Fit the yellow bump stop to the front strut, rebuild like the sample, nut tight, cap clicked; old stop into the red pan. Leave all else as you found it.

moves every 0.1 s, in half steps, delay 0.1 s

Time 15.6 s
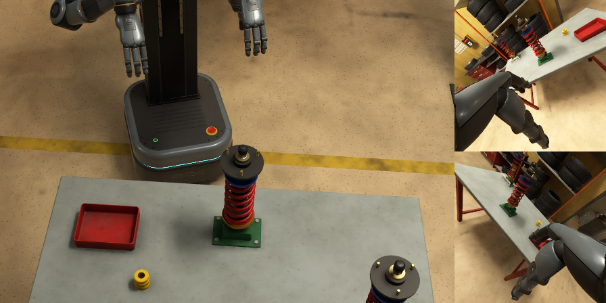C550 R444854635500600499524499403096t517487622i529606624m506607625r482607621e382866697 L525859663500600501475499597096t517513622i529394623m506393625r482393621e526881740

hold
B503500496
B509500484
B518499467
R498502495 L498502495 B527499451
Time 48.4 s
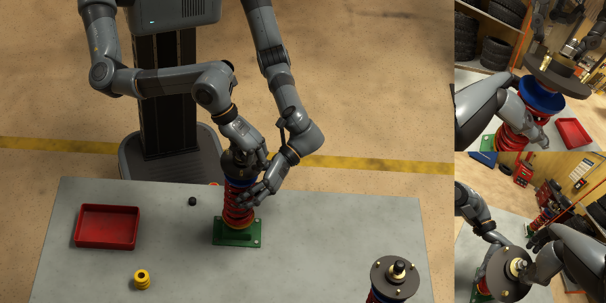C550 R522840529500600501582500443047t515514624i526577625m506577624r487540566e434827586 L519875535412547500500500600096t517513622i529394623m506393625r487460566e545867646

R527498502t500504500
R527498515t502504500 L499498502
R521498523t505504500
R514498531t508503500 L501498503
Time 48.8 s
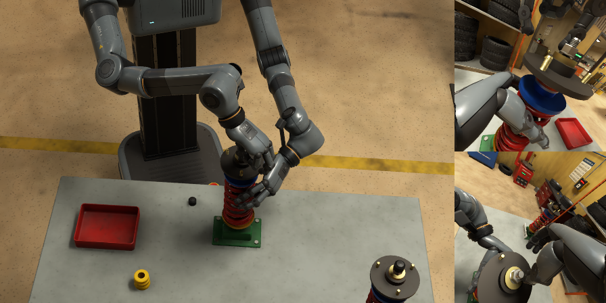C550 R526840528500600500582500443044t510516623i526577625m506577624r487540566e437825587 L519875534412547500500500600096t517513622i529394623m506393625r487460566e545867646

R503500537t509498500 Lr500499501
R485502533t508492501
R472502517t504491501
R468502498t501493501 L496500499
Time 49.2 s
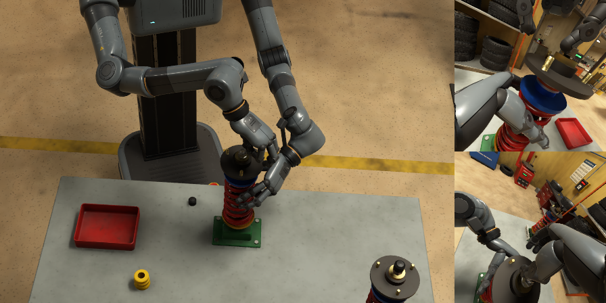C550 R528839534500600500583500444039t519521623i526577625m506577624r487540566e435828587 L520875535412547499500500600096t517513622i529394623m506393625r487460567e545867646

R475500486t498498500 Lr500500499
R485500479t496500500
R494498476t496501500
R506498474t496503500
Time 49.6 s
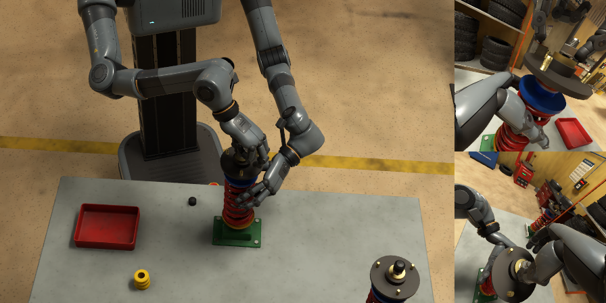C550 R522840532500600500582500443047t519513624i526577625m506577624r487540566e432829586 L519875535412547500500500600096t517513622i529394623m506393625r487459567e545867646

R515500478t497505500
R524500488
R530500499t501507500
R527498513 Lr500501501
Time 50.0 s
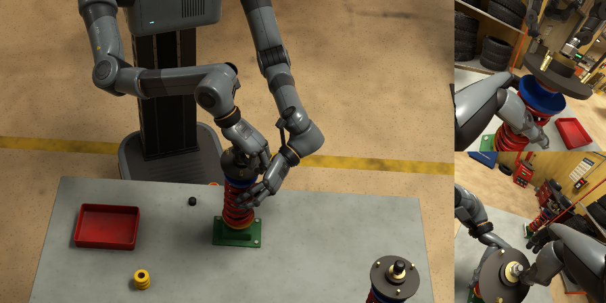C550 R524839527500600501582500443047t514513624i526577625m506577624r487540566e435826587 L519875535412547500500500600096t517513622i529394623m506393625r487459566e545867646

R522498526t505506500
R513500533t506503500
R499502536t507497500
R483502528t506493501
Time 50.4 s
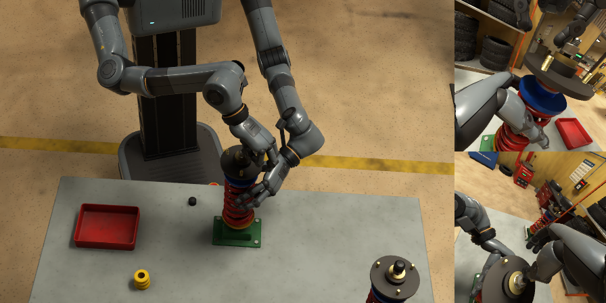C550 R528839530500600500583500444035t514526623i526577625m506577624r487540566e437826587 L519875534412547500500500600096t517513622i529394623m506393625r487460567e545867646

R473500515t503491501 Lr500499500
R470500499t500493501
R475500488t498495500
R483502478t496496500 L500500500
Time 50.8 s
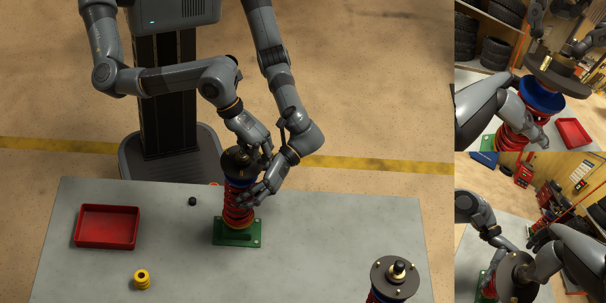C550 R524839534501600500582500443043t521517624i526577625m506577624r487540566e432830587 L519875535412547500500500600096t517513622i529394623m506393625r487460567e545867646

R491500473t495498500
R504500474t495501500
R515500478t496504500
R526500489t498506500
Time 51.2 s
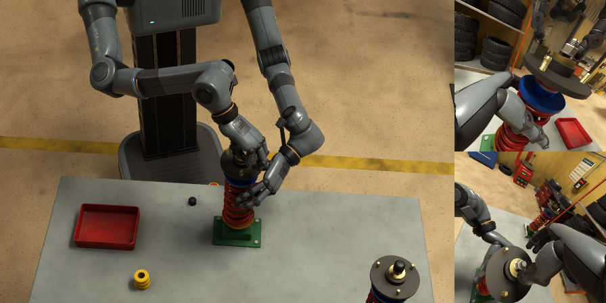C550 R522839529500600500582500443049t516511624i526577625m506577624r487540566e433828586 L519875535412547500500500600096t517513622i529394623m506393625r487459567e545867646

R530498501t500505500 Lr500501500
R525498512t503506500
R521498523t505506500
R513500533t508504500
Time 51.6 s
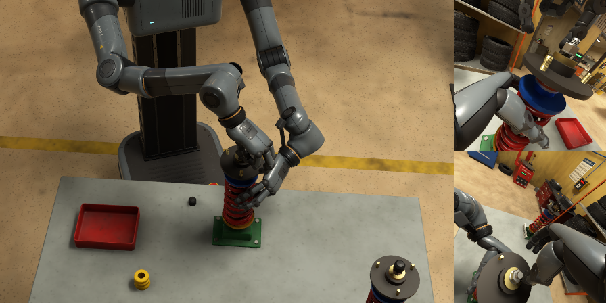C550 R526839528500600500582500443045t510516623i526577625m506577624r487540566e437825587 L519875534412547500500500600096t517513622i529394623m506393625r487460567e545867646

R503500537t508498500 L501498503
R484502530t507493501
R471502514t504491501 Lr500499500
R468500498t500495501
